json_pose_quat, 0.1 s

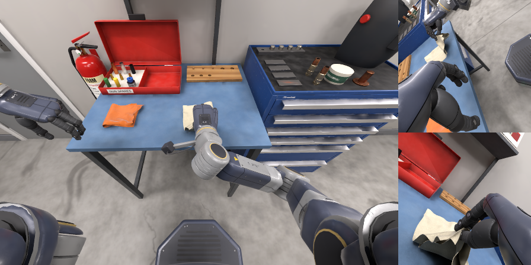R 478 1 945, 61 3 -79, 79 4 61, 0, tips 14 39 125, 24 48 125, 6 50 126, -10 43 56, -22 41 51. L 363 392 1000, 0 0 -100, -8 100 0, 65, tips 15 -7 124, 24 -86 125, 7 -87 125, -10 -41 66, -21 -39 59. Base. Head 0 52. Camera 108 2 1340, 61 0 -79, 0 -100 0
{"right": {"position": [0.478, 0.001, 0.945], "rotation": [0.224, 0.653, 0.684, 0.234], "gripper": 0.000, "thumb": [0.014, 0.039, 0.125], "index": [0.024, 0.048, 0.125], "middle": [0.006, 0.050, 0.126], "ring": [-0.010, 0.043, 0.056], "little": [-0.022, 0.041, 0.051]}, "left": {"position": [0.363, 0.392, 1.000], "rotation": [0.000, 0.042, -0.999, 0.001], "gripper": 0.065, "thumb": [0.015, -0.007, 0.124], "index": [0.024, -0.086, 0.125], "middle": [0.007, -0.087, 0.125], "ring": [-0.010, -0.041, 0.066], "little": [-0.021, -0.039, 0.059]}, "base": [0.000, 0.000, 0.000], "head": [-0.001, 0.907]}

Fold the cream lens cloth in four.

{"right": {"position": [0.495, 0.003, 0.952], "rotation": [0.188, 0.665, 0.696, 0.195], "thumb": [0.019, 0.071, 0.111], "index": [0.019, 0.033, 0.118], "middle": [0.005, 0.034, 0.117], "ring": [-0.010, 0.043, 0.055], "little": [-0.021, 0.041, 0.051]}, "left": {"gripper": 0.064, "thumb": [0.015, -0.007, 0.125], "index": [0.023, -0.086, 0.125], "middle": [0.007, -0.086, 0.126]}}
